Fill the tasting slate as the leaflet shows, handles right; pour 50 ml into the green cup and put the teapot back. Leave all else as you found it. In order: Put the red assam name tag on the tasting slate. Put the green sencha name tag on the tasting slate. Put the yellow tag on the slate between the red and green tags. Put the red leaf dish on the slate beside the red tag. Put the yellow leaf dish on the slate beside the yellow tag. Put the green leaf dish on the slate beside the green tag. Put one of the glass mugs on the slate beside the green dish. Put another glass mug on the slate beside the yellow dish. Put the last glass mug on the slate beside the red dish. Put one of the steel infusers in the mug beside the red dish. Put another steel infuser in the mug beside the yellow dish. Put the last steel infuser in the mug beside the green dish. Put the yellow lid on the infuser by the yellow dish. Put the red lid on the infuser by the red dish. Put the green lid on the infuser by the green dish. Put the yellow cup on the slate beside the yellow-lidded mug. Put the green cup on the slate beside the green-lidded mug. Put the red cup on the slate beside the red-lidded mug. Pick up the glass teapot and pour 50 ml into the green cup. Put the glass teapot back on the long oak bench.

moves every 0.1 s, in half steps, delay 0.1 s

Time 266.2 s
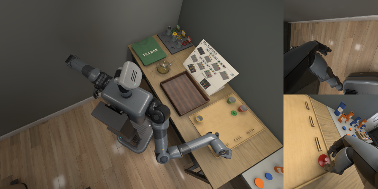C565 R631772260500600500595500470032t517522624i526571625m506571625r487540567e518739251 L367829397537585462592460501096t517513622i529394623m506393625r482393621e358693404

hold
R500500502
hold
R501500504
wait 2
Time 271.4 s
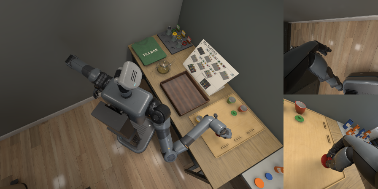C565 R629756296501600500598499482006t516533623i524558625m506556624r486543556e532739254 L367829397537585462592460501096t517513622i529394623m506393625r482393621e358693404

R493474601500490500500
R493474601502490500500
R493472601502488500500e559496529
R493472601500488500500
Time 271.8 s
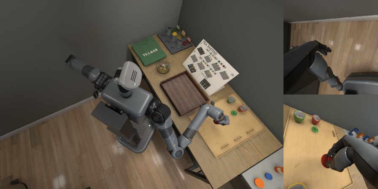C565 R627750318501600501599499490006t516533623i524558625m506556624r486543556e543740260 L367829397537585462592460501096t517513622i529394623m506393625r482393621e358693404

R493474601500490500500
R493474601502490502500
R492474593502490502500
R494476583500492500500
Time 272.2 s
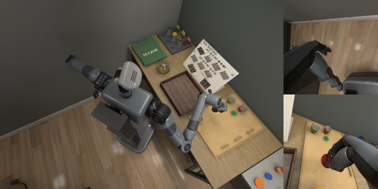C565 R625744339501600501600499497006t516533623i524558625m506556624r486543556e556738270 L367829397537585462592460501096t517513622i529394623m506393625r482393621e358693403

R495482566500492500500e539488533
R497488545502494500500
R497494527
hold
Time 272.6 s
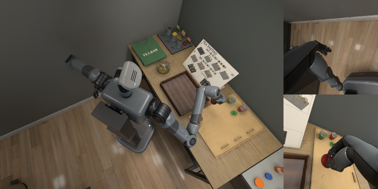C565 R624741350501600501600499501006t516533623i524558625m506556624r486543556e563737276 L367829397537585462592460501096t517513622i529394623m506393625r482393621e358693404

hold
hold
B501500503
B504500513
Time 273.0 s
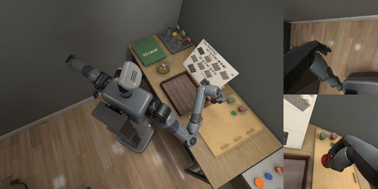C565 R624741350501600501600499501006t516533623i524558625m506556624r486543556e563737277 L367829397537585462592460501096t517513622i529394623m506393625r482393621e358693404

B508500527
R501500504 B513500542
R499498506 L498502500 B516501554
R499498506 B519501563
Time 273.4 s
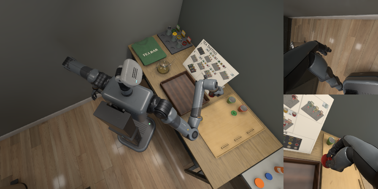C565 R622741373501600501599499512006t516533623i524558625m506556624r486543556e569737293 L361829391541585467591460511096t517513622i529394623m506393625r482393621e351693396

R498500504t504516495 B521501569
B523502572
B524502575
B524502574
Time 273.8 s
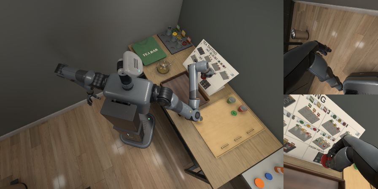C565 R610741417500600501594499533006t517533624i524558625m506555624r486543556e576737327 L351829377547585476587460530096t517513622i529394623m506393625r482393621e341693380

L500500500 B522501569
B520501562
B517501554
B513501544
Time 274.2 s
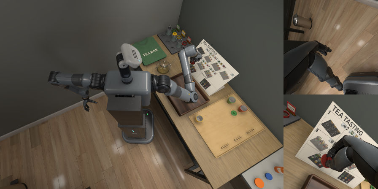C565 R593741452500600501586499551006t517533624i524558625m506555624r486543556e576737358 L346829364551585485579460546096t517513622i529394623m506393625r482393621e335693365

B509501530
R501498496 L500500500 B505500515
R504498495 L501498503
hold
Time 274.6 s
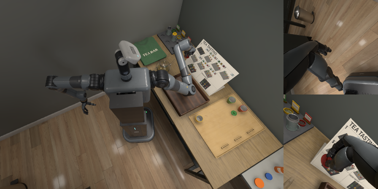C565 R586741462500600501583499556006t517533624i524558625m506555624r486543556e575737367 L345829360552585489576460551096t517513622i529394623m506393625r482393621e334693360

Rt501516495m500494497
hold
hold
R498500516
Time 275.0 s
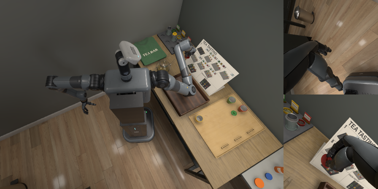C565 R586741461500600501583499555006t516533624i524558625m506555624r486543556e575737366 L345829360552585488577460551096t517513622i529394623m506393625r482393621e334693360

R497500533500498500500
R495502556500496500500
R493502575502494501500
R492502589503494499500
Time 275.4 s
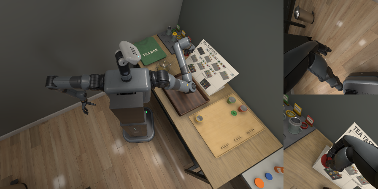C565 R585742472500600501582499558006t516533623i524558625m506555624r486543556e575735376 L345829360552585489577460551096t517513622i529394623m506393625r482393621e334693360

R491502598503494499500
R489500601502492501500
R488500603502492501500e487474581
R488502603503494499500e482472581
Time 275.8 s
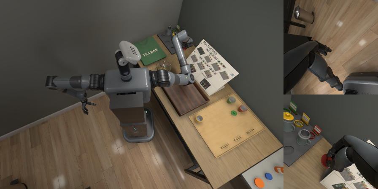C565 R583742494500600502579499562006t516533623i524558625m506555624r486543556e573730394 L345829360552585488576460551096t517513622i529394623m506393625r482393621e334693360

R488502603503494499500
R488502603503492499500
R489502601503492499500
R491508591503492499500
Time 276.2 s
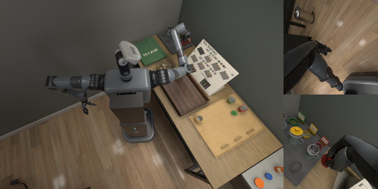C565 R581742516500600502576499565006t516533623i524558625m506555624r486543556e566724412 L345829360552585488576460551096t517513622i529394623m506393625r482393621e334693360

R490514578504494500500
R493526555504496500500
R496536531
R500540511
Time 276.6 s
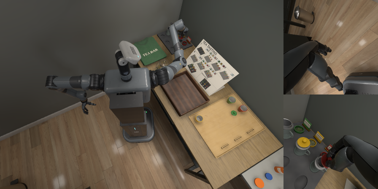C565 R580747528500600503574498567006t516533623i524558625m506555624r486543556e559721421 L345829360552585488576460551096t517513622i529394623m506393625r482393621e334693360

R501534503
R500522500
hold
R498500499
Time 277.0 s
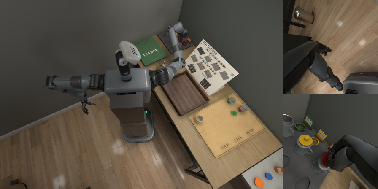C565 R580752529500600504574498567006t516533623i524558625m506555624r486543556e558722420 L345829360552585488576460551096t517513622i529394623m506393625r482393621e334693360

hold
hold
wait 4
R506506500
R513512501
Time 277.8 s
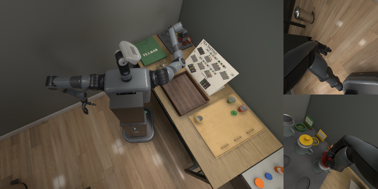C565 R580752529500600504574497567006t516533623i524558625m506555624r486543556e558723420 L345829360552585488576460551096t517513622i529394623m506393625r482393621e334693360

R511512500
R504512500
R501512498
R500512500
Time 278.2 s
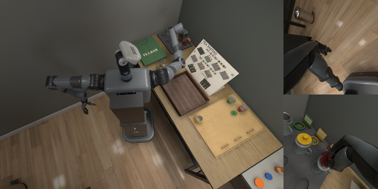C565 R581755529500600504574498567006t516533623i524558625m506555624r486543556e558723420 L345829360552585488576460551096t517513622i529394623m506393625r482393621e334693360

R500506500t503516495i499489496
hold
hold
Rt502512496i499492497m500496498
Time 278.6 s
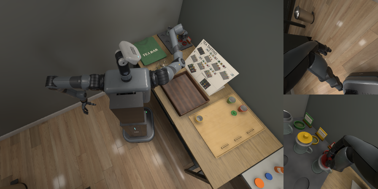C565 R581756529500600504574497567007t516533624i524558625m506555624r486543556e558723420 L345829360552585489576460551096t517513622i529394623m506393625r482393621e334693360

R500500500500498500500t501504499i500497499m500499499
Rt500499500i500501500m500501500
R500500500500500500500t500499500i500501500m500501500
Rt500498500i500502500m500502500
R500498500t500498500i500502500m500502500
R500482500t500495500i501506500m500508500r500499502
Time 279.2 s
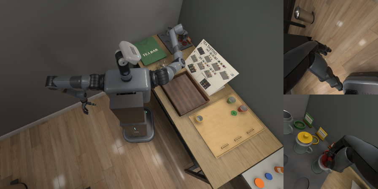C565 R581756529500600504573497568012t516530624i525560625m506558624r486543556e558723420 L345829360552585488576460551096t517513622i529394623m506393625r482393621e334693360

R500462500t500490500i501511500m500513500r500499505
R501438498t500493500r500497506
R503422493500502500500r500498506
R505414483500504500500r500499505e520472499
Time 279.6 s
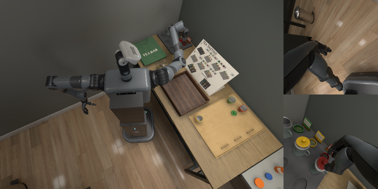C565 R582744528500600504574497567032t516522624i526571625m506570624r487540563e559720421 L345829360552585488576460551096t517513622i529394623m506393625r482393621e334693360

R507416473500506500500r500500504
R512424455499508502500
R517434438499510502500
R523448417498514499500
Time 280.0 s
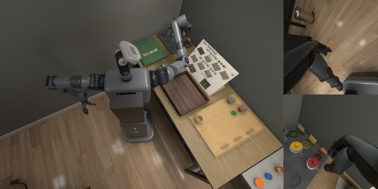C565 R584727519500600505578497563032t516522624i526571625m506571624r487540566e565717417 L345829360552585488576460551096t517513622i529394623m506393625r482393621e334693360

R527464403498518499500
R528482395497520501500
R527498392497520501500e536524426
R527508390497518501500
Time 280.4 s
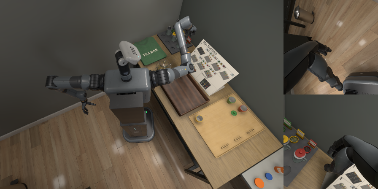C565 R589723497501600504585497552032t516522624i526571625m506571624r487540566e574722403 L345829360552585489576460551096t517513622i529394623m506393625r482393621e334693360

R527510390497518501500
R527512390497520501500
R527512390496520500500
R531512392496520500500
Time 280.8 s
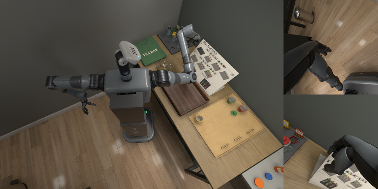C565 R595725474501600504592498540032t516522624i526571625m506571624r487540566e577729386 L345829360552585489576460551096t517513622i529394623m506393625r482393621e334693360

R534512391497520501500
R535512391497520501500e497524421
R539512393497520501500e500514416
R541512394498520499500e499506413
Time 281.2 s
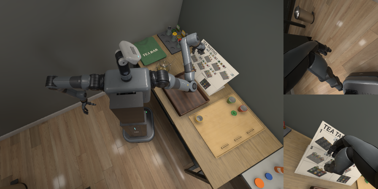C565 R602727451501600503596498527032t516522624i526571625m506571624r487540566e577734369 L345829360552585489576460551096t517513622i529394623m506393625r482393621e334693360

R545512395498520499500e493508417
R547512396496522500500e485510425
R548512397496522500500e480512433
R552512398498520499500e474512436
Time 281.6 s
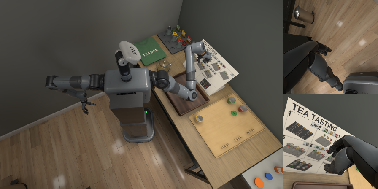C565 R612730429501600502599499512032t516522624i526571625m506571624r487540566e574736353 L345829360552585489576460551096t517513622i529394623m506393625r482393621e334693360

R554512399498520499500e473512439
R555512401497520501500e476506447
R556512404497520501500e476504452
R558512405498520499500e478502454
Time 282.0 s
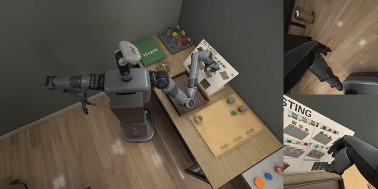C565 R624732408501600501600499498032t516522624i526571625m506571624r487540566e568738341 L345829360552585489576460551096t517513622i529394623m506393625r482393621e334693360

R560510406498520499500e480500459
R564510407500518500500e486496466
R567510410500518500500e490492472
R570512414498520499500e495490476
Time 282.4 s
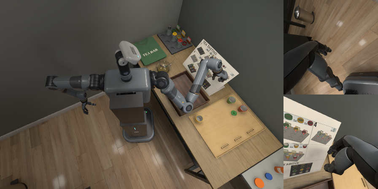C565 R638735388500600501599500484032t516522624i526571625m506571624r487540566e565738333 L345829360552585489576460551096t517513622i529394623m506393625r482393621e334693360

R571510415498520499500
R573510415498520499500
R572510417498518499500
R572510417499518497500
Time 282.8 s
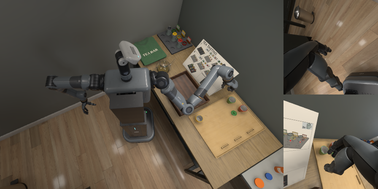C565 R654737370500600500595501470032t516522624i526571625m506571624r487540566e566734331 L345829360552585489576460551096t517513622i529394623m506393625r482393621e334693360

R572510417499520497500e516474492
R572514417498520499500
R572516419499518497500
R567528426499516497500
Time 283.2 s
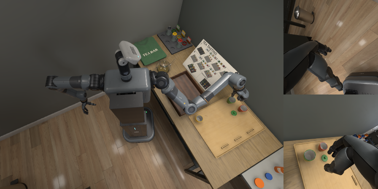C565 R669740352499600500590501457032t516522624i526571625m506571624r487540566e570729330 L345829360552585489576460551096t517513622i529394623m506393625r482393621e334693360

R559540433499516497500
R544548449499512497500
R531552465499508497500
R522556477498506499500
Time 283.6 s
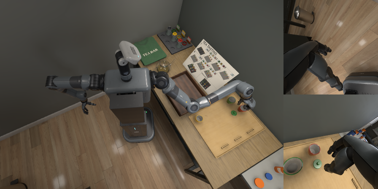C565 R680750340500600500586500448032t516522624i526571625m506571624r487540566e573726332 L345829360552585489576460551096t517513622i529394623m506393625r482393621e334693360

R515558484
R510562491501502498500
R507562494501502498500
R502552496
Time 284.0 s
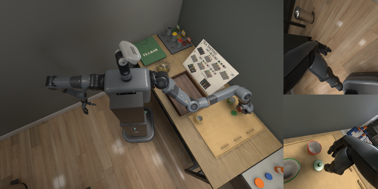C565 R682763338500600500584500447032t516522624i526571625m506571624r487540566e573729334 L345829360552585489576460551096t517513622i529394623m506393625r482393621e334693360

R500538500
R500520500
R500506500
hold
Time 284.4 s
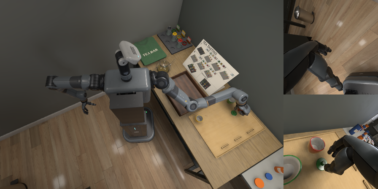C565 R682768338500600500584500446032t516522624i526571625m506571624r487540566e572730335 L345829360552585489576460551096t517513622i529394623m506393625r482393621e334693360

hold
R500500500
hold
hold
R498500499
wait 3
R499512502
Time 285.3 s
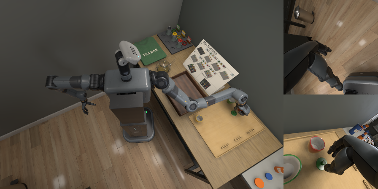C565 R682768337500600500584500446032t516522624i526571625m506571624r487540566e572730335 L345829360552585489576460551096t517513622i529394623m506393625r482393621e334693360

R499524502
R498536499e496504498
R500538500
R500534500
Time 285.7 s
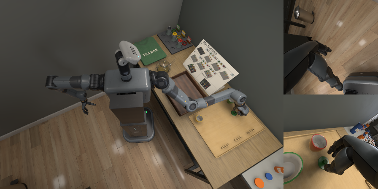C565 R682774338500600500584500446032t516522624i526571625m506571624r487540566e571731335 L345829360552585488576460551096t517513622i529394623m506393625r482393621e334693360

R500526500
R498514499
hold
hold
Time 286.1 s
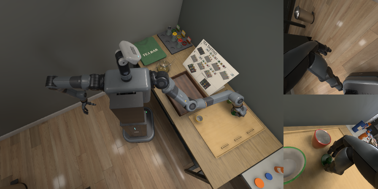C565 R682779338500600500584500446032t516522624i526571625m506571624r487540566e571732336 L345829360552585488576460551096t517513622i529394623m506393625r482393621e334693360

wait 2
Rt501506500i499494500m500496500
hold
Rt500505500i499493500m500496501
Rt500504500i499493499m500495500
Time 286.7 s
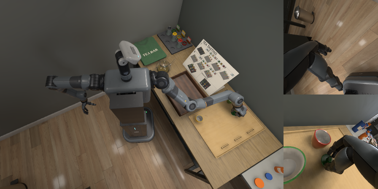C565 R682778338500600500584500446023t517527624i525566625m506567624r487540566e571732336 L345829360552585489576460551096t517513622i529394623m506393625r482393621e334693360

Rt500504500i499493500m500495500
Rt500504500i499494500m500494500
Rt500505500i499495500m500495500
Rt500503500i500498500m500495500
